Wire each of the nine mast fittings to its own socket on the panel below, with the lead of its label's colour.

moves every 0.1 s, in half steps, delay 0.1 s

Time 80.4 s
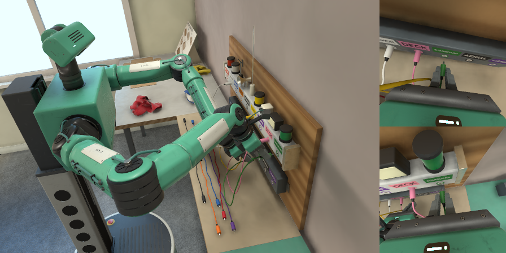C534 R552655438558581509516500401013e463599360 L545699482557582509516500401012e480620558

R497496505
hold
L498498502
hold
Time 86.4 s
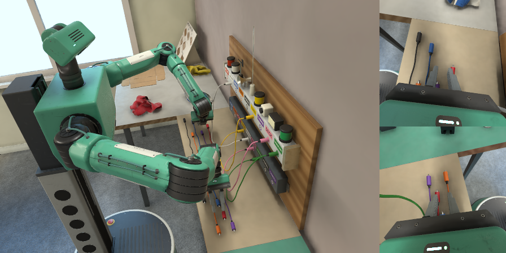C534 R511715433505582443400500492025e488624386 L500715582493582557599501511024e457625619

R516502502 L529502504e512502486
R504500501500502500500 L512498502e507502493
L502498500e503502495
hold
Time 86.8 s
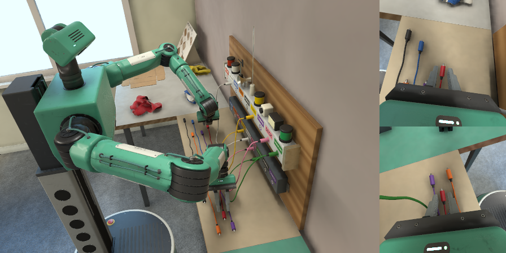C534 R513715434502582443400500496025e488625387 L504716583494582557599500510024e458625618

hold
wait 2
R500498498
L500498498
hold
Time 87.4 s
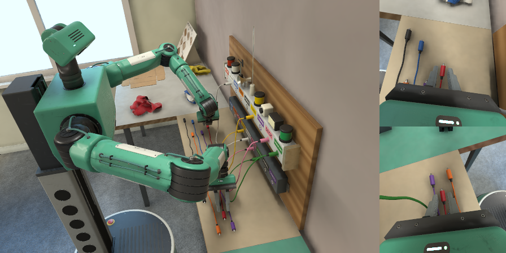C534 R513715433502582443400500496025e488625387 L504716583494582557599500510024e459625617

R498498498 L498498498
hold
hold
R497506496500498498500 L498506500
R499512494 L500514502498500498500
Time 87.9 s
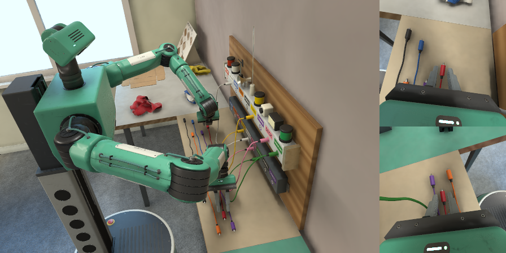C534 R513715433503582443400500496025e488625387 L504716583494582557599500510024e459625617

R499516494 L500518502
R498516498500498500500 L498516502500500500500
R498514498 L498514502
R500510498 L498510502
